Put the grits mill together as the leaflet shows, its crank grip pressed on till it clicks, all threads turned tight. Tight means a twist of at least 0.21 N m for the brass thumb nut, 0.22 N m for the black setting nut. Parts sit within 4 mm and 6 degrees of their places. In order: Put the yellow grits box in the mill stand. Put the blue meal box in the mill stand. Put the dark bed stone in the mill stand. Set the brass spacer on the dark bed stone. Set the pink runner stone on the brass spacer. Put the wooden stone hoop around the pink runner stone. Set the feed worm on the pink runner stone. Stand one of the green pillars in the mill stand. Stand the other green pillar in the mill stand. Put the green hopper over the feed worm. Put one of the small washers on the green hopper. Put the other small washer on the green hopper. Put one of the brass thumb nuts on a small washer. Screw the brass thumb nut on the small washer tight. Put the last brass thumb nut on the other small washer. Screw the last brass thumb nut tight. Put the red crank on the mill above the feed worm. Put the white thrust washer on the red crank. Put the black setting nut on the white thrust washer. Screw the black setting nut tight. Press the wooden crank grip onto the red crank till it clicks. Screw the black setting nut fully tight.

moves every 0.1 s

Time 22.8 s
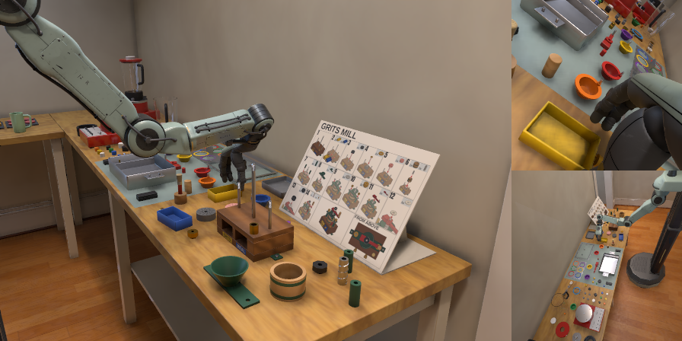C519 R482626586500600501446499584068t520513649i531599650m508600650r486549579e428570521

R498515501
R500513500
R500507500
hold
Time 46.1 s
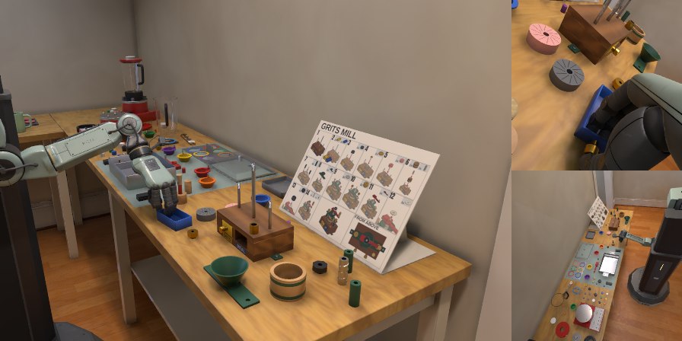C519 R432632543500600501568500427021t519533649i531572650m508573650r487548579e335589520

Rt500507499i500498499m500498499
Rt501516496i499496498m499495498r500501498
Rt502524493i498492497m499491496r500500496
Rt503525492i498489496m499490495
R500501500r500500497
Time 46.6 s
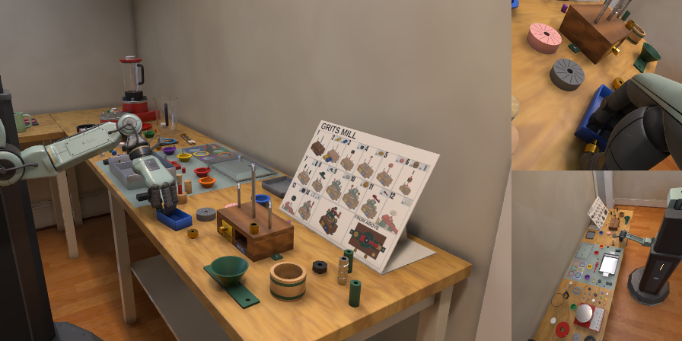C519 R432632544500600501568500427018t519535648i531572650m508572649r487548576e334589520

Rt503523493r500500497
Rm500490496r500500497
R500501499r500500497
R500499499r500501497
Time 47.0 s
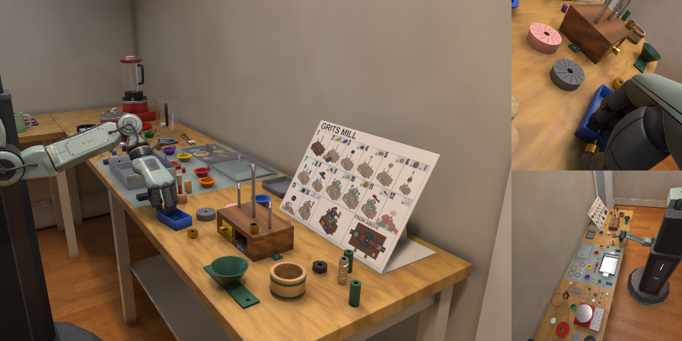C519 R432632543500600501568500427018t519535648i531572650m508572649r487548572e335589520

R500490497500498501500
R500481493500496501500r500501497
R499480483500491501500
R499484473500486501500
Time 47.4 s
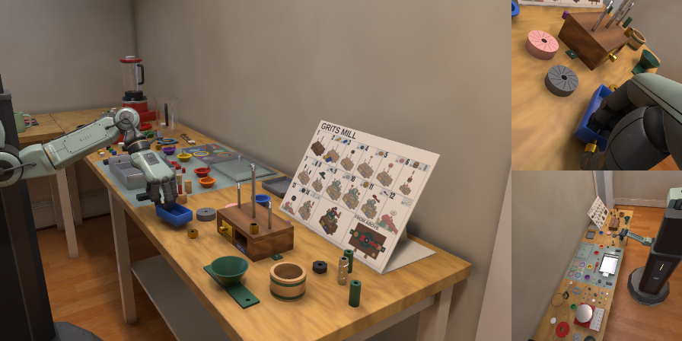C519 R432626540499600501574501432018t519535648i531572650m509572649r487550569e333589518

R499488467500483501500r499502499
R500491466500482501500
R502493467500482501500
R505493467500482501500
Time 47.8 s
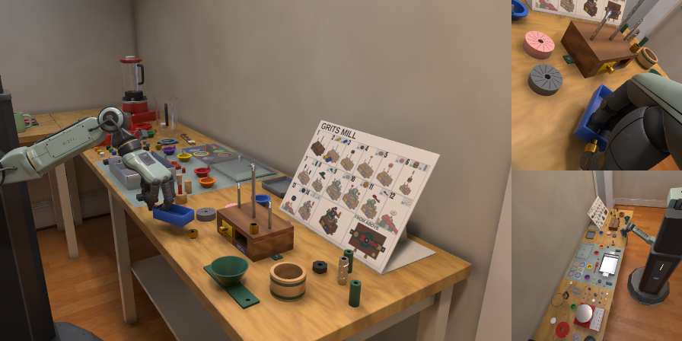C519 R432622525496600501589504454017t519535648i531572650m509572649r486551568e327590513

R508494467499482501500
R510496467499482502500
R512497468500482502500
R514497469500482501500
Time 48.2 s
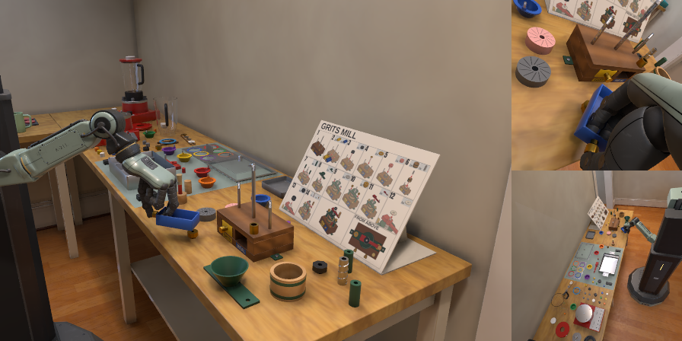C519 R437620511493600499598506481017t519535648i531572650m509572649r486552568e329590511

R514498469500482501500
R514498468500482501500
R515499468499482501500
R516499469499482502500
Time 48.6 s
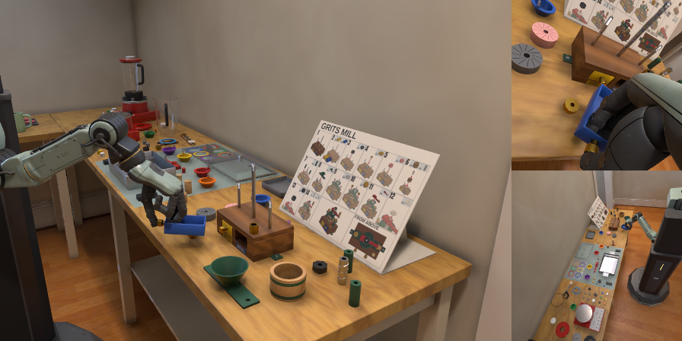C519 R443619497492600497599508508017t519535648i531572650m509572649r486552568e339589507

R517499471500482502500
R518500472500482501500
R520501473500482501500
R522503475500482502500
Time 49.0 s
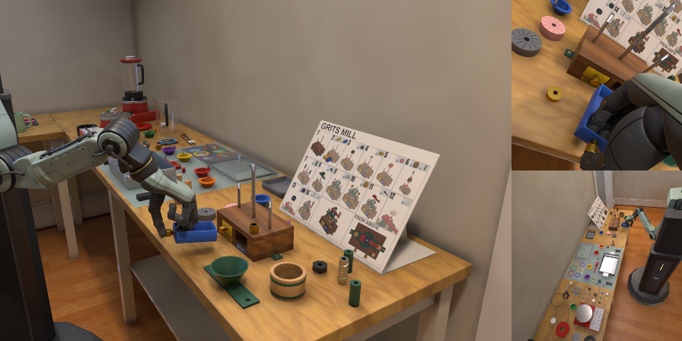C519 R451620485490599495593511535017t519535648i531572650m509572649r486552568e353584499

R525504477500483501500
R525505479500483501500
R522504483500485501500
R519503486500488501500
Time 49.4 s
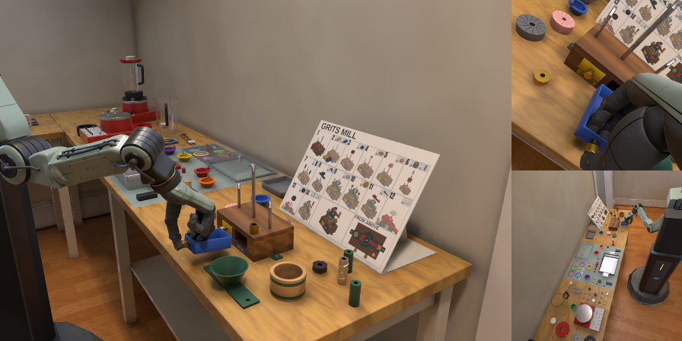C519 R462622476489599493581513558017t519536648i531572650m509572649r486552568e368576490

R516505492500491500500i498490497m499489495
R513506498500495499500
R507504500
hold
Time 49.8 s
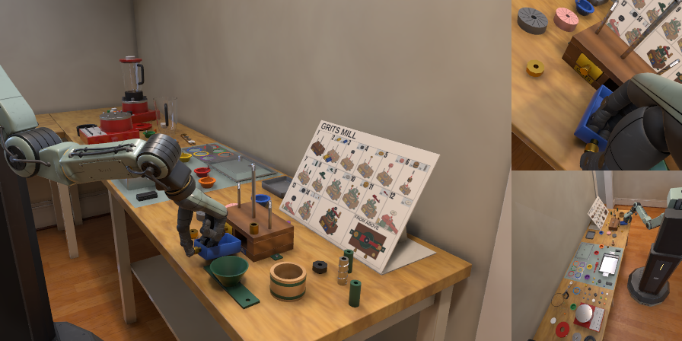C519 R467624473489599492575513565018t520536648i531572650m509572649r486552568e375571487

R500499500499500500500
hold
hold
R500500501
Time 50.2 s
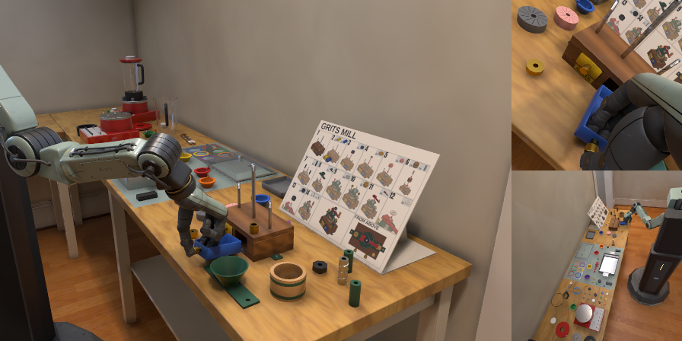C519 R467624473489599491575514565018t520536648i531572650m509572649r486552568e375571488

R502500502
R503500503501500500500
R504499503501499500500
R505499503501499500500
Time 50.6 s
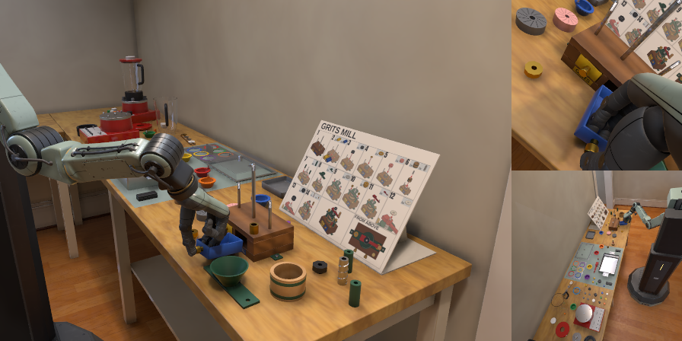C519 R469624475489599492575514565018t520536648i531572650m509572649r486552568e376570488

R505498502
R504497501
R503497500
R504497499
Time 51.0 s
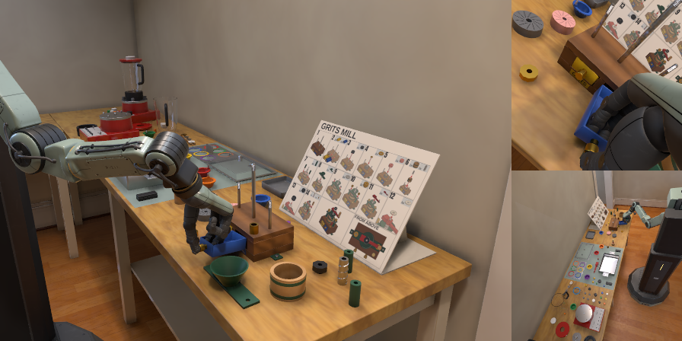C519 R471623475489599492574513565018t520536648i531572650m509572649r486552568e378569487

R504497499
R504498500501501499500
R502501502502502498500
R501502503502503497500
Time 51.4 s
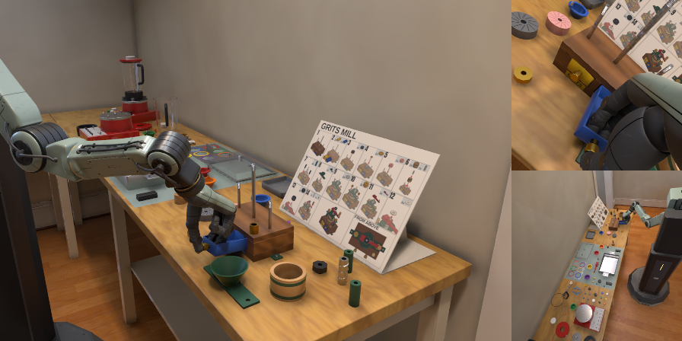C519 R472623475490599494575512565017t520536648i531572650m509572649r486552568e379568487

R501503503502503497500
R500503504502503497500
R500503504502503497500
R500503504502503497500
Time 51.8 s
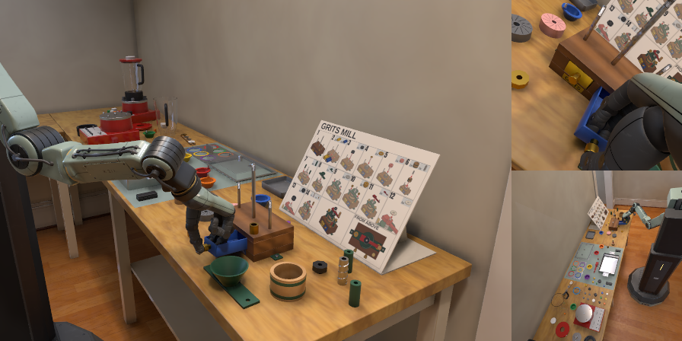C519 R472624477494600497579507561017t520536648i531572650m509572649r486552568e376570488

R500503503502503498500
R500503504502503498500
R501503504502502497500
R501503504501502497500
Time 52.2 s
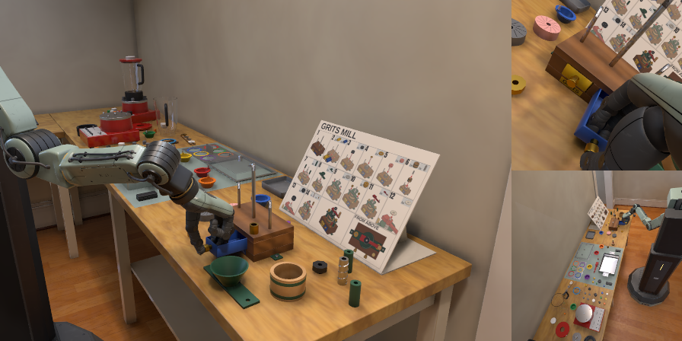C519 R473626479497600500581502558017t520536648i531572650m509572649r486552568e373572489

hold
R500500501
R500500500501500500500
hold
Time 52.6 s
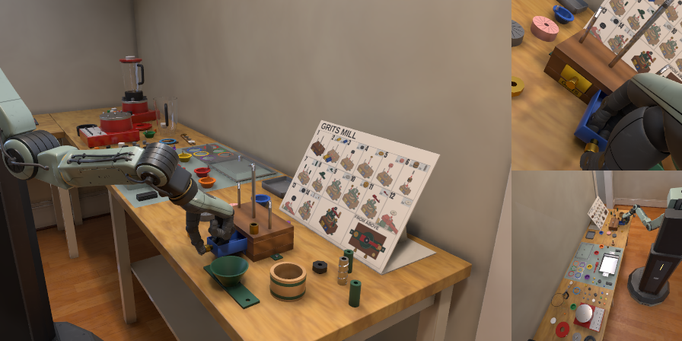C519 R473626480499600501582501557017t520536648i531572650m509572649r486552568e372573489

hold
R505500504500501499500t501522493m499488494
R510502509501502499500
R511503510501502499500
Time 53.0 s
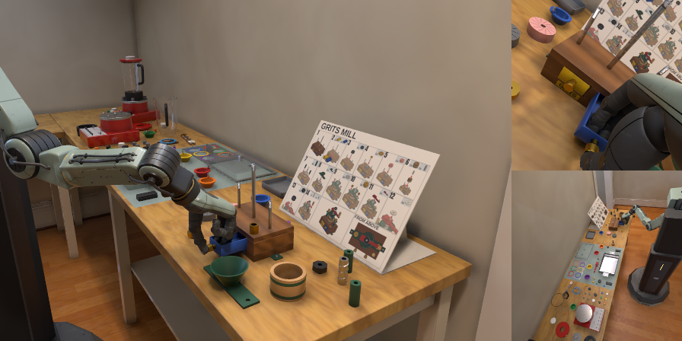C519 R475627482499600502583500556017t519536648i531572650m509572649r486552568e373572490

R509502507501502498500t501517495i499492497m499491496
R505500504t500506499i500497499m500497499
Rt500499500i500501500m500501500
R500500500
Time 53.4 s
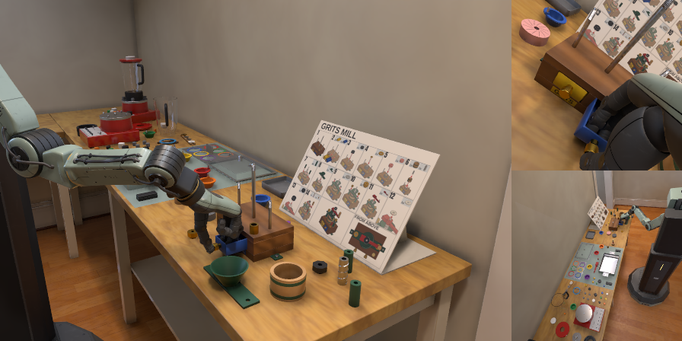C519 R478627484501600502584498555020t520534649i531573650m509573650r486552568e374572491

Ri500501500m500501500
Rt500500499i500501500m500501500
Rt500498500i500503500m500503500
Rt500493500i500508500m500508500r500499503
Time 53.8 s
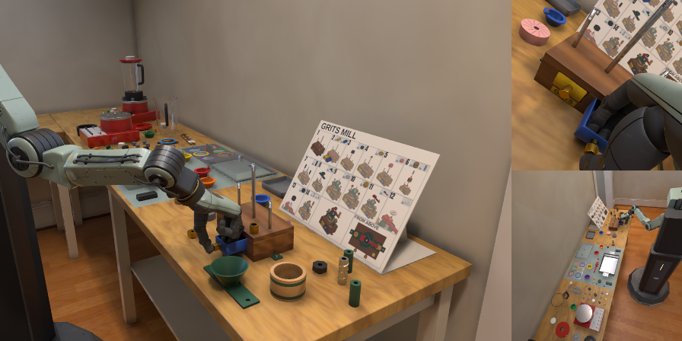C519 R478627484501600503584498555025t519532648i531576650m509576650r486551568e374572491

Rr500499506
Rt500497500r500499506
Rt500501500r500499506
Rt500502500r501499505
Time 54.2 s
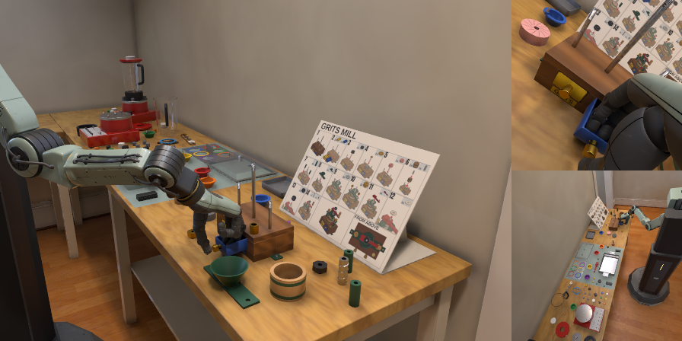C519 R478627484501600503584498555035t519528649i531582650m509582650r486550576e374572491

Rr501498505
hold
Rt500499500i500502500m499502500
R499499499502500497500t500495500i500506500m499506500
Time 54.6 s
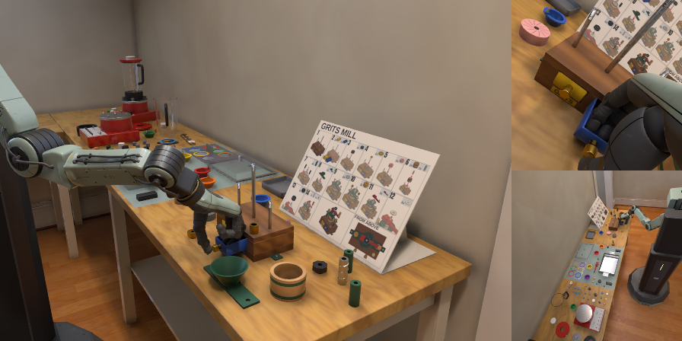C519 R478627484501600503584497555036t519529649i531584650m508583650r487548579e374572491

R498498499504500493500t500492500i500508500m500508500
R497497499506500489500t500494500
R497496498508500486500
R497496497510501485500
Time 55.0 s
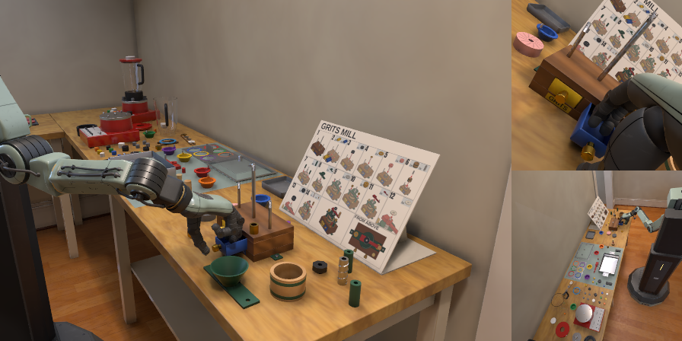C519 R478625483519597513582477553050t519522649i531591650m508591650r487548579e367576490

R497496498510501484500
R496497498510500484500
R497497498510500484500
R498498498509500485500
